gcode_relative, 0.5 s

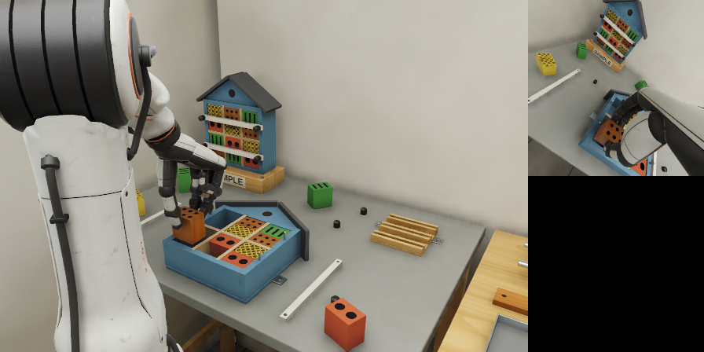R 379 363 946, -9 -4 -100, 97 24 -10, 35, tips 22 37 177, 33 95 178, 9 93 178, -14 61 79, -31 60 73. Base. Camera -73 -354 1384, 63 67 -39, 73 -69 -2

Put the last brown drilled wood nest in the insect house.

G91 G1 X-0.5 Y-0.4 Z-12.2 A0.0 B0.0 C0.0 S20.8
